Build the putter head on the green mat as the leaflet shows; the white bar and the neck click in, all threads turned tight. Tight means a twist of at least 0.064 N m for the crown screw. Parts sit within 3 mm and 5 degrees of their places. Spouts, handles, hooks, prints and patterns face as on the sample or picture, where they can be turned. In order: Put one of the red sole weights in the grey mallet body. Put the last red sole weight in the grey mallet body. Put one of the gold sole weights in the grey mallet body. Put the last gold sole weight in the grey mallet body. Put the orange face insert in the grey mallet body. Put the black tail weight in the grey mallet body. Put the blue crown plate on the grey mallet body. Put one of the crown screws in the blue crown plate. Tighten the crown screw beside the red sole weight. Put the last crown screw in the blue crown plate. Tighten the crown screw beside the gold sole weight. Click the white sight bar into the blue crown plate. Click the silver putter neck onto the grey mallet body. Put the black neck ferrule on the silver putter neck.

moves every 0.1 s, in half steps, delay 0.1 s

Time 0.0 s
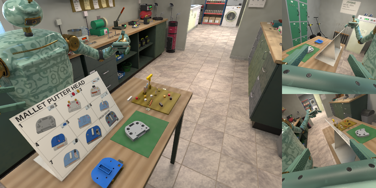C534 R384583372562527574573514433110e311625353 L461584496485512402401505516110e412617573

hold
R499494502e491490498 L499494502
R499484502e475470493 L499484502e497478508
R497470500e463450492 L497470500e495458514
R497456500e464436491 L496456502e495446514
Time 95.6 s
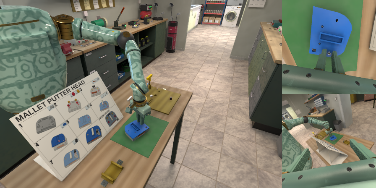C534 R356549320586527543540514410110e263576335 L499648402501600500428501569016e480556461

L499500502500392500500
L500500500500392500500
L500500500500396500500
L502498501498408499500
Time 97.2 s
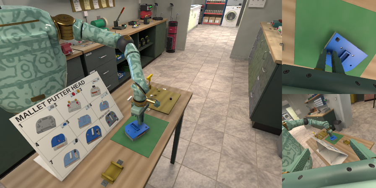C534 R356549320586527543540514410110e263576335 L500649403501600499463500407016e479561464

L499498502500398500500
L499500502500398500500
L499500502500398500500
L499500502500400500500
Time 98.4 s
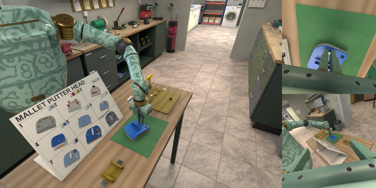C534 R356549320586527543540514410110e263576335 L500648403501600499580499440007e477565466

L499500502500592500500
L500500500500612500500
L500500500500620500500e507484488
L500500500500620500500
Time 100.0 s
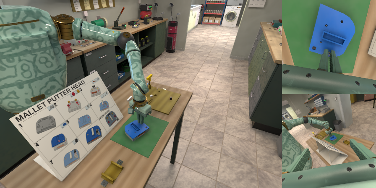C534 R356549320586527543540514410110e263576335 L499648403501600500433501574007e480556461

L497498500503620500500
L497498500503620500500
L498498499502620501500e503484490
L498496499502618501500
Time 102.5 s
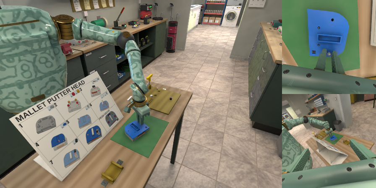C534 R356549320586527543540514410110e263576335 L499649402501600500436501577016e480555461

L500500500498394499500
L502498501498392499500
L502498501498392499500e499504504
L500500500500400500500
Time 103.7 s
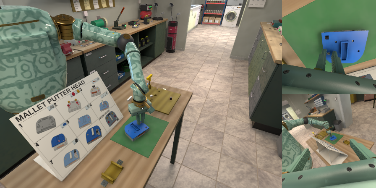C534 R356549320586527543540514410110e263576335 L499649402501600499410501457016e480559463

L500498500500444500500
L499498502500418500500
L500500503500406500500
L500500503498398499500
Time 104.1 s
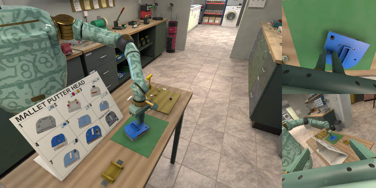C534 R356549320586527543540514410110e263576335 L499648402501600499437500422016e479560463

L500500503498398499500
L499500502500398500500
L500500500500396500500
L500498500500396500500e499504502
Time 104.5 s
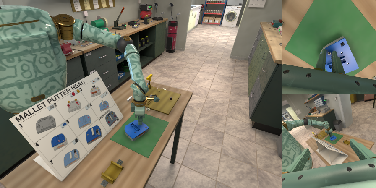C534 R356549320586527543540514410110e263576335 L499649403501600499507499400016e478562465

L499498502500396500500
L499498502500398500500
L497500500500400500500
L498500499500412500500
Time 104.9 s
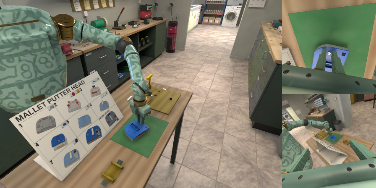C534 R356549320586527543540514410110e263576335 L499648403501600499579499439016e478564465

L500500500500430500491
L499500502500458500500
L499500502
hold
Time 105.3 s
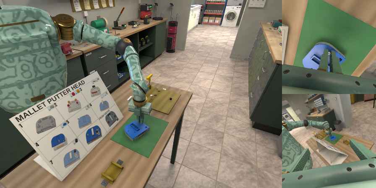C534 R356549320586527543540514410110e263576335 L499648403501600500595499468007e477565466

L499500502500506500500
L499500502500532500500
L499500502500562500500
L500500500500592500500
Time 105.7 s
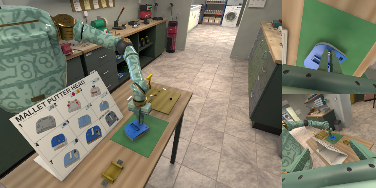C534 R356549320586527543540514410110e263576335 L499648403501600499589499454007e477565466

L500500500500610500500
L500500500500616500500
L502500501500618500500
L502500501500618500500
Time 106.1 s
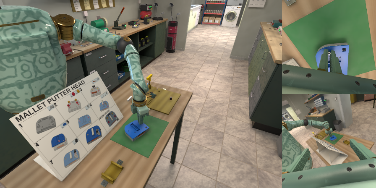C534 R356549320586527543540514410110e264576335 L499648403501600499530499405007e478563465

L500500500500618500500
L501500498500620500500
L501500498500620500500e505482486
L501500498500618500500
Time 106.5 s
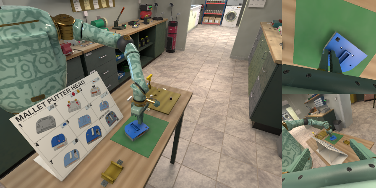C534 R356549320586527543540514410110e264576335 L499649403500600499447500415007e479561464

L501500498500618500500
L501500498500618500500
L500500497498618499500
L500500497498618499500
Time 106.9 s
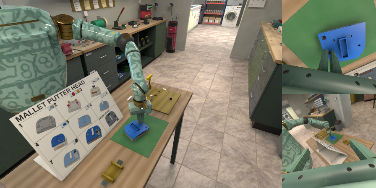C534 R356549320586527543540514410110e263576335 L499649403501600500401501485007e480558462

L500500497500620500500
L498500499500620500500
L498498499500618500500
L498498499500618500500
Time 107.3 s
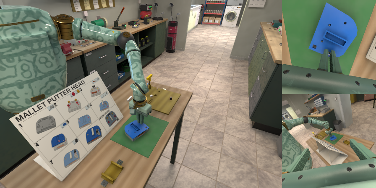C534 R356549320586527543540514410110e263576335 L499649403501600499425501566007e480556461

L498498499502618501500
L498498499502618501500
L498498499500618500500
L497498500500618500500
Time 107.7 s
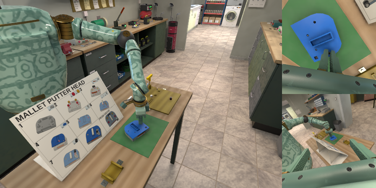C534 R356549320586527543540514410110e263576335 L499649403501600500501500600007e481554460

L497498500502616501500
L499498502502602501500
L500498500500582500500
L500498500500546500500
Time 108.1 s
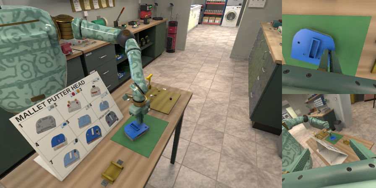C534 R356549320586527543540514410110e263576335 L499649403501600500575499566007e481552459

L500498500500516500500
hold
L499498502500500500500
L499498502500500500509
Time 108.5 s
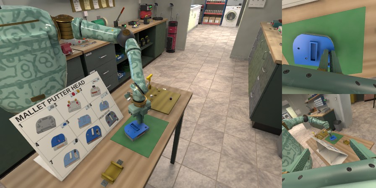C534 R356549320586527543540514410110e263576335 L499649403501600500580499560007e481552459

hold
hold
hold
L500500500500494500500
L500500500500470500500
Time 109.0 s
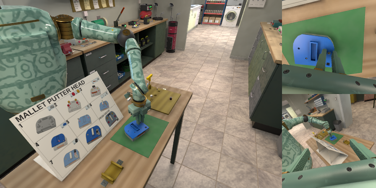C534 R356549320586527543540514410110e263576335 L499648403501600500580499560016e481552459

L497500500499440502500
L497500500499410502500
L500500500500392500500
L500500500500384500500e499502502
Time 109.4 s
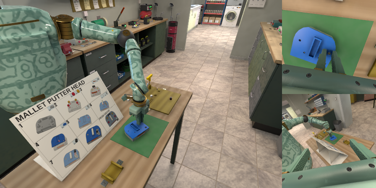C534 R356549320586527543540514410110e263576335 L499649403501600499551500586016e481553459

L500500500500384500500
L501498498498384499500
L500500500501384498500
L500500500500384500500
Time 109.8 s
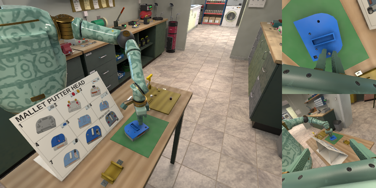C534 R356549320586527543540514410110e263576336 L499649402501600499469501595016e480554460

L500498500500382500500
L502498501498382499500
L499500502498384499500
L500500500500384500500
